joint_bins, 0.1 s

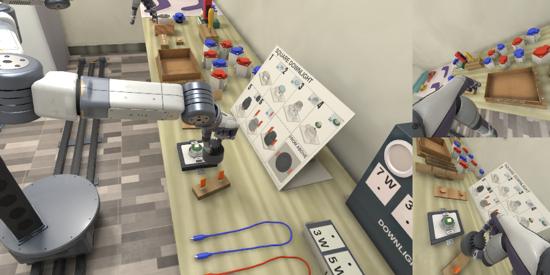R joints 82 106 -95 76 124 -51 -51, 354 -711 948, 0 -1 -100, 99 12 0, 22, tips 15 22 124, 15 71 125, 7 46 63, -10 42 56, -22 42 51. L joints 75 2 -60 81 34 -99 60, 621 -67 1056, 0 0 -100, -100 0 0, 96, tips 15 12 123, 21 -106 124, 4 -106 125, -13 -107 122, -28 -104 102. Torso joints 698. Base. Camera -83 -1058 1468, 56 49 -67, 68 -73 4

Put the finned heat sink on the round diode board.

127 126 126 137 127 131 125 17 128 128 128 128 128 128 128 128 128 128 128 128 128 128 128 128 128 128 128 128 128 128 255 128 128 128 128 128 128 128 128 128 128 128 128 128 128 128 128 128 128 128
